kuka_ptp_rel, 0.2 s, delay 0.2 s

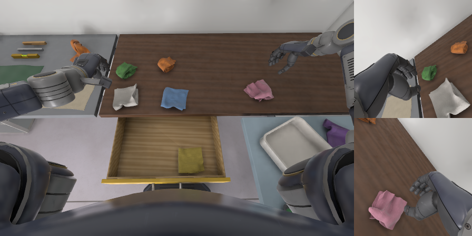R joints 65 70 -64 67 79 -72 -30, 572 -427 958, 0 0 -100, 92 39 0, 37, tips 15 21 124, 21 73 125, 4 73 125, -12 74 122, -27 76 109. L joints 78 99 -107 126 21 -44 87, 489 270 1002, 39 1 -92, -92 -1 -39, 24, tips 15 -27 124, 21 -66 125, 4 -67 125, -12 -67 121, -27 -68 109. Torso joints 573. Base. Head 0 63. Camera 96 0 1413, 45 0 -89, 0 -100 0

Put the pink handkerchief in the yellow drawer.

R: PTP_REL {A1 0.71, A2 -1.23, A3 -1.46, A4 2.87, A5 -6.79, A6 1.56, A7 11.18}
R: GRIP(37.4)
L: GRIP(23.8)
